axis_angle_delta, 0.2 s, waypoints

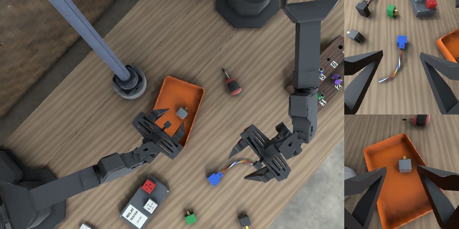R 180 16 863, -8 72 -69, 100 8 -3, 54. L 403 53 901, -9 -66 -74, -100 9 3, 66. Camera 244 -32 1678, -9 6 -99, 70 72 -2

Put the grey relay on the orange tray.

right position: 0.1 -1.7 2.8; rotation: -0.87 -0.47 -0.14 0.3
left rotation: -0.75 -0.50 0.44 0.1
